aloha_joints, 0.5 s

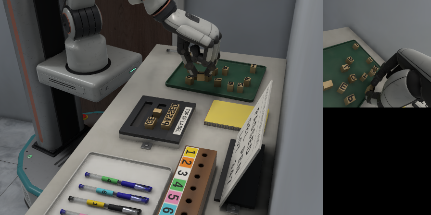R joints 26 2 110 30 57 -93, 590 -107 68, 8 3 -100, 89 45 8, 2, tips 30 47 177, 29 84 178, 7 57 90, -14 54 83, -30 54 78. Torso joints 295. Camera 1029 -981 598, -46 70 -55, 84 54 -2
[0.452, 0.033, 1.928, 0.515, 0.992, -1.616, 0.02, 0.030, 0.047, 0.177, 0.029, 0.084, 0.178, 0.007, 0.057, 0.090, -0.014, 0.054, 0.083, -0.030, 0.054, 0.078, 0.295]

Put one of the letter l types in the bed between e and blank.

[0.655, 0.120, 1.757, 0.426, 1.148, -1.665, 0.00, 0.030, 0.052, 0.176, 0.030, 0.079, 0.177, 0.007, 0.057, 0.090, -0.014, 0.054, 0.083, -0.030, 0.054, 0.078, 0.295]
